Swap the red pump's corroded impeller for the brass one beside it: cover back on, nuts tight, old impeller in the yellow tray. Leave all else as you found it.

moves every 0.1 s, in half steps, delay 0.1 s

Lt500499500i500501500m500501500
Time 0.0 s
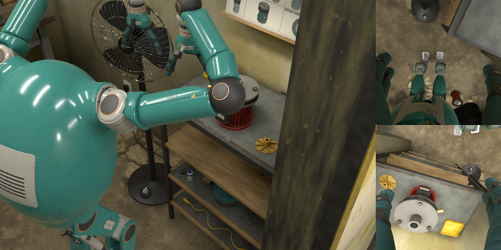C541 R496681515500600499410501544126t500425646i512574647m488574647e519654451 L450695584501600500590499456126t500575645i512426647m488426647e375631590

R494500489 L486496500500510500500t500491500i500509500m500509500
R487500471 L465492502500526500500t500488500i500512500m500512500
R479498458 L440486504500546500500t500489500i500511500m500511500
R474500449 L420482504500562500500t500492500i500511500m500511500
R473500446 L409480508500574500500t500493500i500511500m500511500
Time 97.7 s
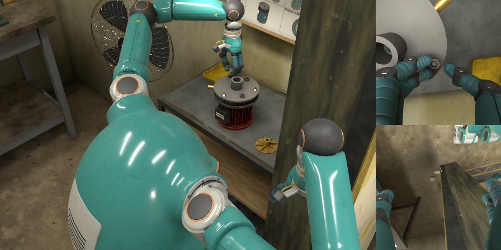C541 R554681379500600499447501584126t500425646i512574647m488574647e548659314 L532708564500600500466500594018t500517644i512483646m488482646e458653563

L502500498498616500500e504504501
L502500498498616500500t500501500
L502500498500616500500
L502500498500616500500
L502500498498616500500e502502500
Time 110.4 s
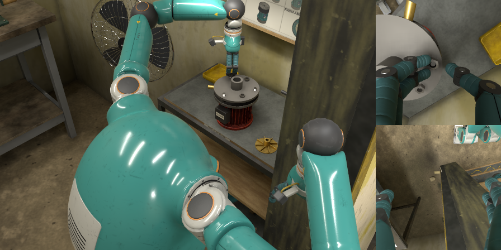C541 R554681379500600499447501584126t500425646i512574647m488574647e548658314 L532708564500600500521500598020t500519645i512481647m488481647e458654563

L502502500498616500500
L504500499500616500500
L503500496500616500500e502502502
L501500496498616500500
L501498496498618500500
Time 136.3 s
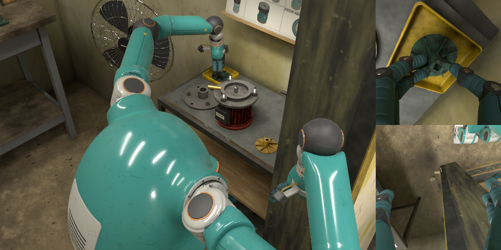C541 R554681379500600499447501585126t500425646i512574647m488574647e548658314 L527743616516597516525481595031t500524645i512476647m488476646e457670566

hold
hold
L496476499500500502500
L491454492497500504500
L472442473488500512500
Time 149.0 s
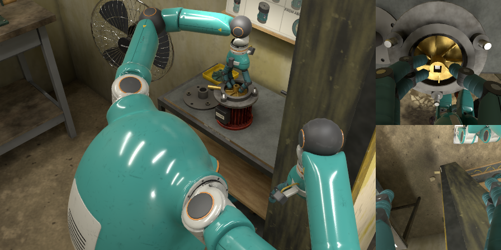C541 R554681379500600499447501584126t500425646i512574647m488574647e548658314 L536714545500600500568500426031t500525645i512475646m488477646e464659564

hold
hold
L497478504e496486497
L492456511t500504500i500496500m500495500e489478496
L474448532t500510500i500490500m500489500
L454454555500498500500
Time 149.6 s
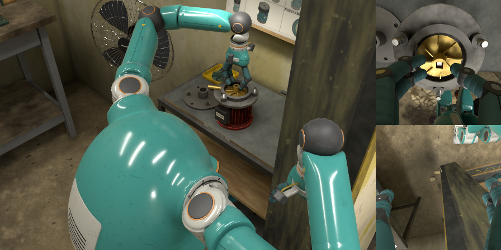C541 R554681379500600499447501585126t500425646i512574647m488574647e548658314 L535708547500600500567500426037t500528646i512473647m488474646e461656563

L439474572
L433492580500498500500
L433500580500498500500
L434506578500498500500
L439528572500498500500
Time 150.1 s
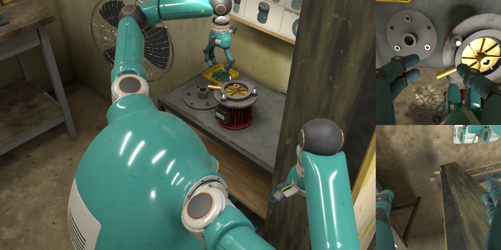C541 R554681379500600499447501585126t500425646i512574647m488574647e548658314 L518703567501600500569499428053t500535645i512465647m488465646e442656563

L449554560
L467576539500498502500
L484584520
L495572507
L498548500e498502500
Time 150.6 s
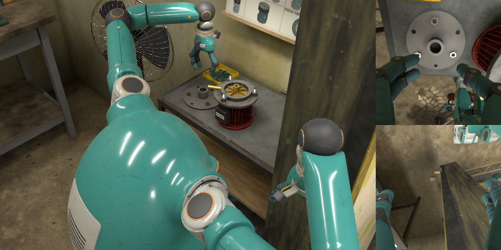C541 R554681379500600499447501585126t500425646i512574647m488574647e548658314 L508720579500600499570500429053t500536645i512465647m488465646e436660563

L500524498
hold
L500502500
hold
L500502500
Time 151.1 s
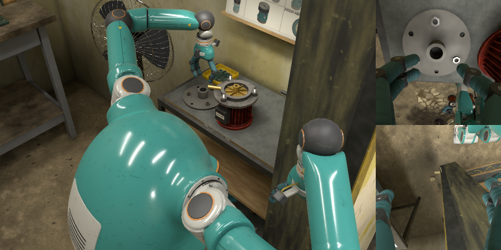C541 R554681379500600499447501584126t500425646i512574647m488574647e548658314 L508725579500600499570500429053t500536645i512465647m488465646e436660563

L500518500502498498500
L498538500
L498556502500496500500
L498564502500494500500
L498556502500496500500
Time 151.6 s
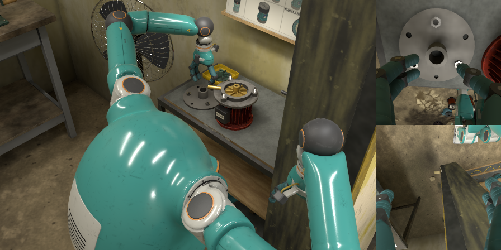C541 R554681379500600499447501584126t500425646i512574647m488574647e548658314 L508734579500600500572500430053t500536645i512465647m488465646e436662564

L498542502
L500534502
L500528500
L500516498
hold
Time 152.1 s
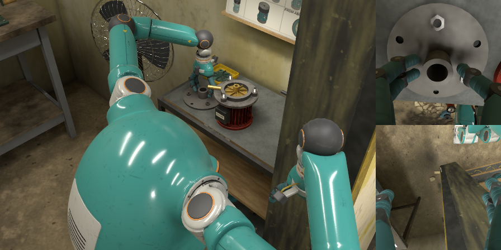C541 R554681379500600499447501584126t500425646i512574647m488574647e548658314 L507745579500600500572500431053t500536645i512465647m488465646e437665565

L500500500
Lt500496500i500504500m500504500
Lt500495500i500505500
Lt500495500i500505500m500505500
Lt500495500i500505500m500504500
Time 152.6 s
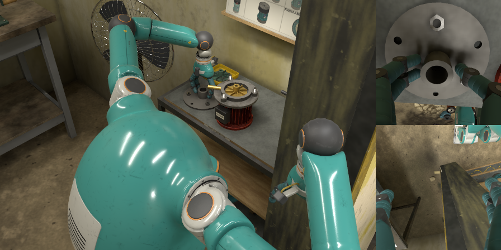C541 R554681379500600499447501585126t500425646i512574647m488574647e548658314 L507745579500600500572500431045t500531646i512469647m488469646e438665565

Lt500495500i500505500m500504500
Lt500495500i500506500m500504500
Lt500495500i500506500m500504500
Lt500499500i500501500m500504501
Lt500493498i500506498m500504499
Lt500478491i500518494m500515495
Lt500465483i500528489m500526490
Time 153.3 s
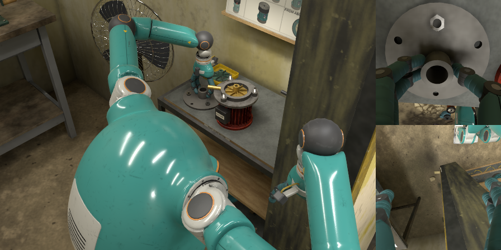C541 R554681379500600499447501584126t500425646i512574647m488574647e548658314 L507745579500600500572500431034t500526645i512475647m488474646e438665565

Lt500462479i500531487m500529488
Lt500462480i500531487
Lm500529488
hold
hold
